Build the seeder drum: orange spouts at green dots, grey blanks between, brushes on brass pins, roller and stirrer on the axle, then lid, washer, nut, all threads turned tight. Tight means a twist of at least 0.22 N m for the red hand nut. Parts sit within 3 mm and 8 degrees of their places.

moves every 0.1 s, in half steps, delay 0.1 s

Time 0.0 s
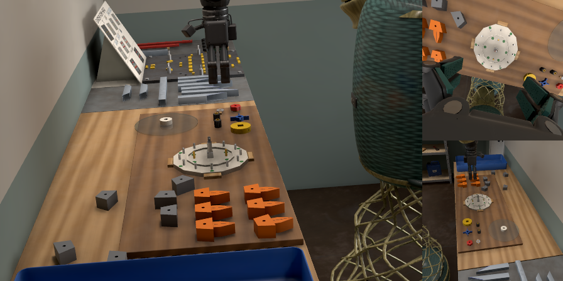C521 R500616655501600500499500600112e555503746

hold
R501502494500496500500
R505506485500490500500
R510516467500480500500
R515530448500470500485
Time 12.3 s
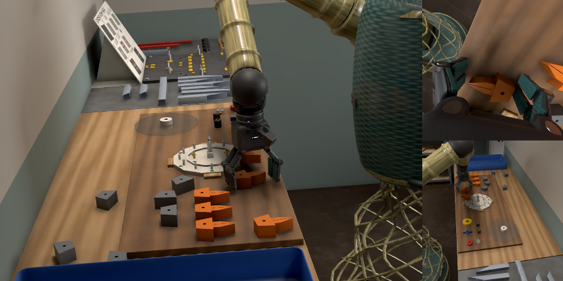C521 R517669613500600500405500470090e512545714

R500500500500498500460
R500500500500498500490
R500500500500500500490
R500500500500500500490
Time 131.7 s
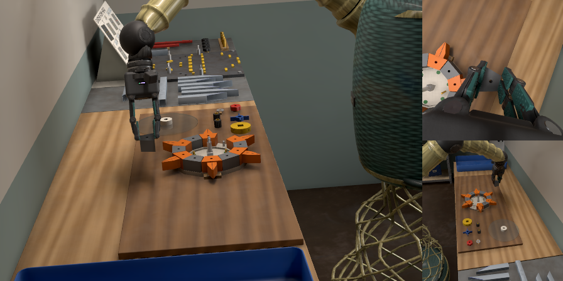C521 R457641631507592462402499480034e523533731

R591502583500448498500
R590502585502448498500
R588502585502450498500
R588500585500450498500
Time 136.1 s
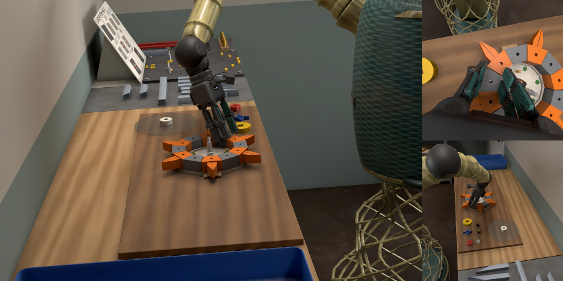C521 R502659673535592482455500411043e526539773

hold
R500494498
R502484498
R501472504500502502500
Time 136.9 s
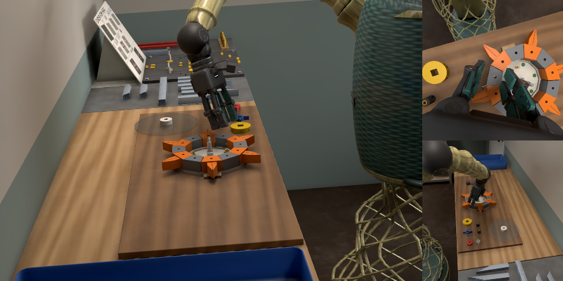C521 R502651678529594481445500416043e533533777

R488516599519572518500
R488520614525580519500
R487522616528582515500
R488522603527576511500
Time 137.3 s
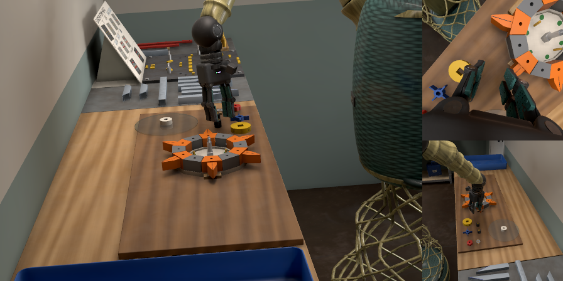C521 R499655700508599485410501457043e549517776

R489520583523560506500
R491516561518544503500
R496510536512526502500
R499508518508512501500
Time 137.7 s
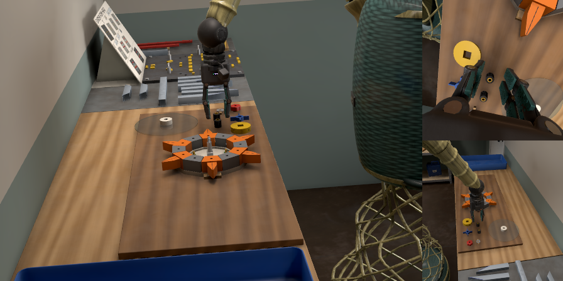C521 R497658716500600497400500497043e558506761

hold
hold
hold
hold
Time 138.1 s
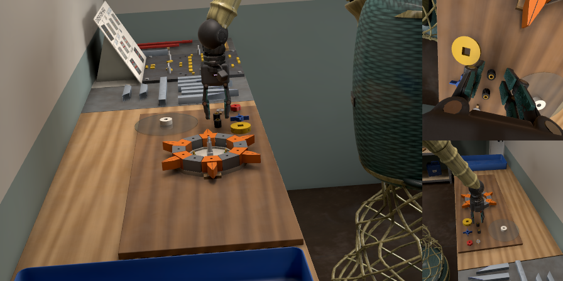C521 R497659717500600500400500499043e558505757

hold
hold
R500500498
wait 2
R500500498
R501500496
R501504494
R501508494
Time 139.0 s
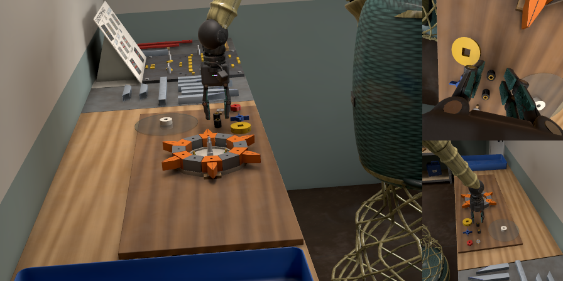C521 R497659717500600500400500499043e558505756

R501514494
R501520496
R501522496
R501520496
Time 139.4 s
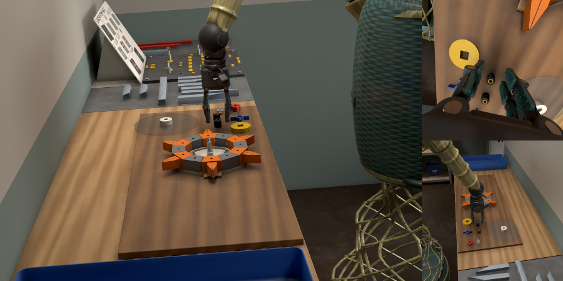C521 R497662716500600500400500499043e555506754

R500514498
R500510500
R500506500
hold
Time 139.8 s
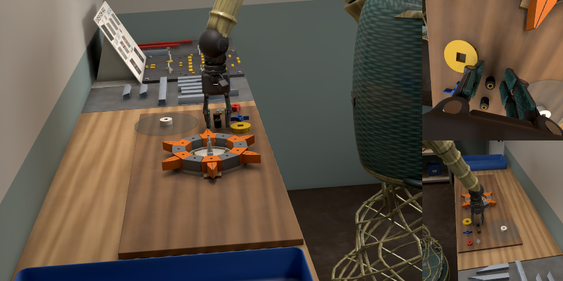C521 R497666715500600500400500499043e553508752

hold
R500498500500500500460
R500500500500500500460
R500500500500500500462
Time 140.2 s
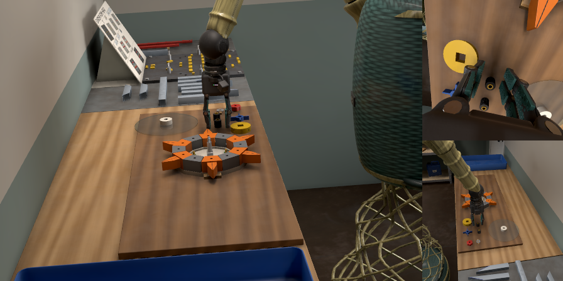C521 R497666715500600500400500499038e553508752

hold
hold
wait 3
R500488498
R501474494500504500500
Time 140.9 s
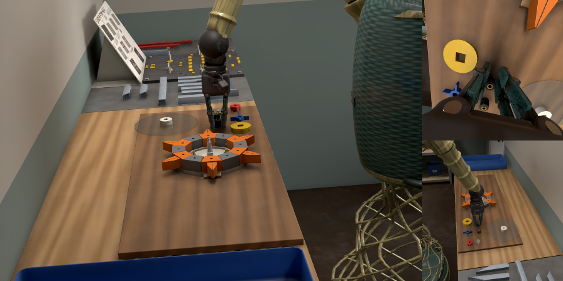C521 R497666715500600500400500499020e553508752

R501452482500514500500
R502434464500526500500
R503422440500542498500
R502426419500556498500
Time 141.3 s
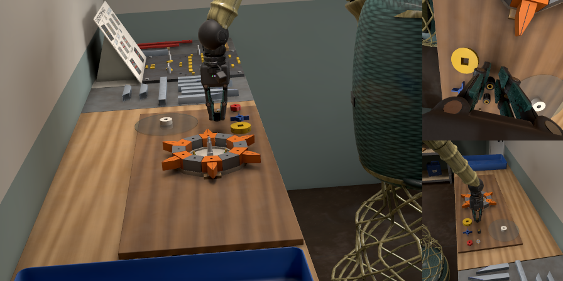C521 R498657712500600500400500510020e560503751

R500446400500572500500
R500468384498584500500
R502486376498588500500
R504496377498588500500
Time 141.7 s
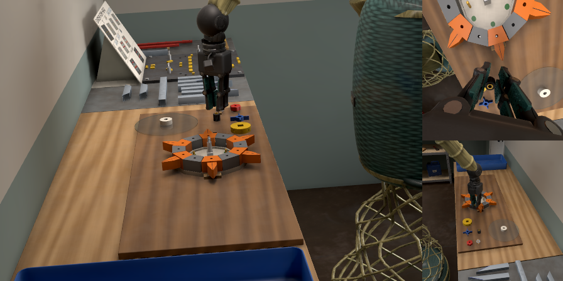C521 R498644688500600501423500564020e571497719

R502502385498584500500e511514394
R501502394498578500500e492516444
R501514417498564500500e477518469
R501528435498550500500e469520480
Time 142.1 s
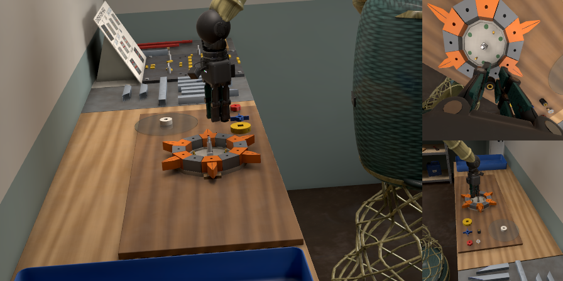C521 R498644667500600501467499595020e572499704

R500542455498532500500e456524496
R500550476498518500500e448526509
R499544492e455520514
R500528498e469514513
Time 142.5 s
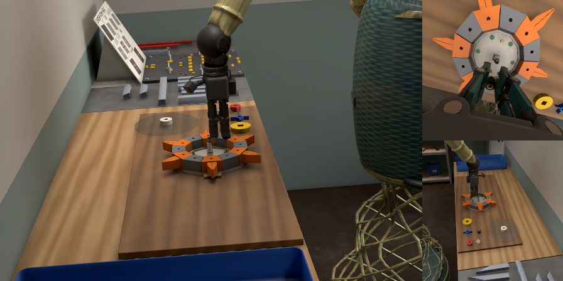C521 R498652656501600501494499600020e564504701

R500512500
hold
hold
hold
